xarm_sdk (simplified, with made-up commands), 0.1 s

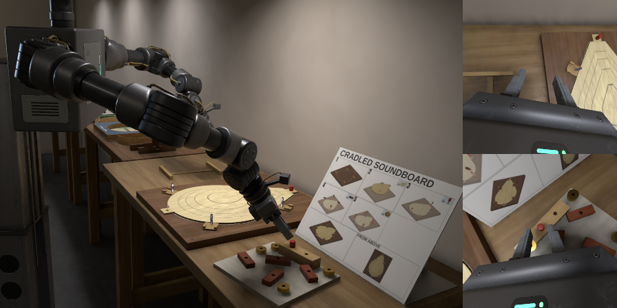R 683 -273 85, 62 1 -79, 1 -100 0, 32. L 531 401 154, 60 8 -80, 13 -99 0, 56. Base. Camera 449 -1391 593, 7 96 -26, 100 -6 4
right.set_servo_cartesian([683.3, -273.5, 85.1, -179.9, -38.1, 0.6])
right.set_gripper_position(247)
left.set_servo_cartesian([531.5, 400.8, 154.4, 179.9, -37.3, 7.8])
left.set_gripper_position(430)
base.move(0.0, 0.0, 0.0)

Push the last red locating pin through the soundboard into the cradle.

right.set_servo_cartesian([686.1, -273.6, 81.0, -179.9, -38.1, 0.6])
left.set_servo_cartesian([531.5, 400.8, 154.3, 179.9, -37.3, 7.8])
base.move(0.1, 0.0, 0.0)
